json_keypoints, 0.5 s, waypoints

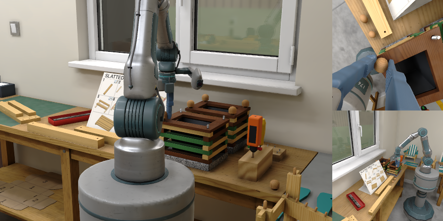R 462 17 185, -1 0 -100, 46 -89 0, 29. Base. Camera -1107 -351 647, 94 22 -27, 23 -97 0
{"arm": {"points": [462.3, 17.2, 305.3, 450.3, 38.6, 185.3, 472.7, -5.2, 185.3]}, "base": [0.0, 0.0, 0.000]}

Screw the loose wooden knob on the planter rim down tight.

{"arm": {"points": [466.6, 17.6, 306.2, 445.5, 42.5, 186.4, 485.8, -6.4, 185.9]}, "base": [-0.1, -0.1, 0.000]}
